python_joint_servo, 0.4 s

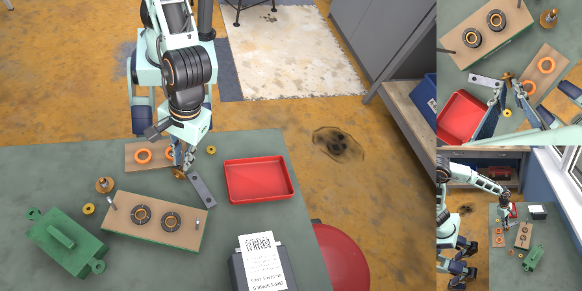R joints 30 16 41 116 -19 49 58, 456 22 63, 7 -5 -100, -60 -80 0, 17. Torso joints 238. Base. Camera 798 14 660, -53 15 -84, 13 99 9
arm.servo_j([0.527, 0.286, 0.709, 2.025, -0.334, 0.858, 1.010])
arm.gripper.move(0.017)
torso.move(0.238)
base.move(0.000, 0.000, 0.000)

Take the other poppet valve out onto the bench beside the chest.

arm.servo_j([0.499, 0.325, 0.682, 2.046, -0.375, 0.809, 1.054])
